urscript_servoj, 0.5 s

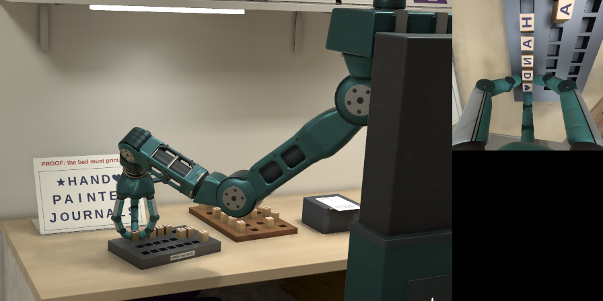R joints -45 41 74 -36 -92 -127, 505 331 49, 1 -2 -100, -96 29 -2, 26, tips 0 -22 152, 18 11 152, -18 11 152. Torso joints 623. Base. Camera -1148 892 649, 88 -42 -22, -42 -90 5
servoj([-0.7865, 0.7100, 1.2903, -0.6230, -1.6109, -2.2232])
rq_move(210)
set_thumb([0.000, -0.022, 0.152])
set_index([0.018, 0.011, 0.152])
set_middle([-0.018, 0.011, 0.152])
set_torso([0.623])
set_base([0.000, 0.000, 0.0000])

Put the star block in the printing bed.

servoj([-0.7868, 0.7268, 1.3202, -0.6248, -1.6487, -2.2504])
rq_move(207)
set_thumb([0.000, -0.021, 0.152])
set_index([0.019, 0.011, 0.152])
set_middle([-0.019, 0.011, 0.152])
set_base([0.000, 0.000, -0.0001])
